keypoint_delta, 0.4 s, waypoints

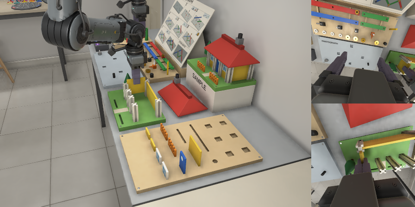R -84 528 966, 0 100 0, 29 0 -96, 5. L -80 415 1254, 0 100 0, 30 0 -95, 94. Base. Camera 611, 0 55 83, 100 1 0

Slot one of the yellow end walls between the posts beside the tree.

R499519500501499496499499505 L500500500
